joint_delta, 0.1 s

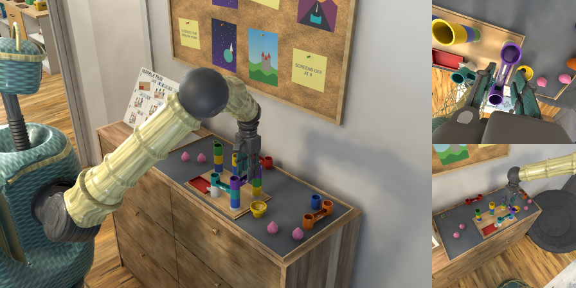R joints 148 31 22 109 -46 -57 35, 711 -272 160, 0 0 -100, -3 -100 0, 42. Torso joints 670. Base. Camera -244 -1204 1026, 57 66 -49, 75 -67 -3

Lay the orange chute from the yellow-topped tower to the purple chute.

R506513503478503470480500 B500500500
